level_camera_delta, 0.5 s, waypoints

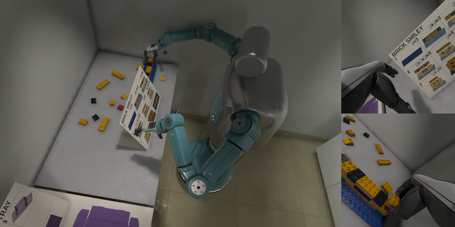R -22 1139 1226, -1 100 0, -99 -1 13, 27, tips 15 25 125, 20 67 125, 5 67 125. L 1 989 517, 0 100 0, 99 0 -16, 96, tips 15 12 123, 21 -106 124, 4 -106 125. Base. Camera 1232, 9 83 55, 99 -11 0

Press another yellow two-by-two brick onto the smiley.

R499524498500500500486t501516496i500491498m500494498 L500500501500500501500 B500500500
